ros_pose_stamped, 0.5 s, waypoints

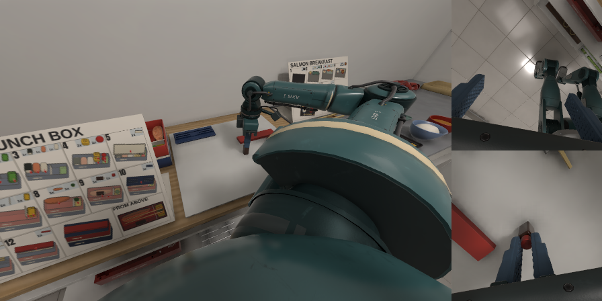R 290 -485 66, 0 1 -100, -55 84 0, 14. L 272 331 223, 0 0 -100, 0 -100 0, 110. Base. Head -53 42. Camera 79 -67 439, 45 -59 -67, -80 -60 0
right_pose: {position: {x: 0.2897, y: -0.4849, z: 0.0658}, orientation: {x: -0.286, y: 0.958, z: 0.003, w: 0.003}}
right_gripper: {position: 0.0140}
left_pose: {position: {x: 0.2723, y: 0.3307, z: 0.2233}, orientation: {x: 1.000, y: 0.000, z: 0.000, w: 0.000}}
left_gripper: {position: 0.1100}
base: {forward: 0.0000, left: 0.0000, turn_left: 0.000}
head: {pan: -0.927, tilt: 0.733}

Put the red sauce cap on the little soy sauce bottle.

right_pose: {position: {x: 0.2894, y: -0.4849, z: 0.0669}, orientation: {x: -0.285, y: 0.959, z: 0.004, w: 0.003}}
right_gripper: {position: 0.0290}
left_pose: {position: {x: 0.2726, y: 0.3304, z: 0.2233}, orientation: {x: 1.000, y: 0.000, z: 0.000, w: 0.000}}
base: {forward: 0.0000, left: -0.0001, turn_left: 0.000}
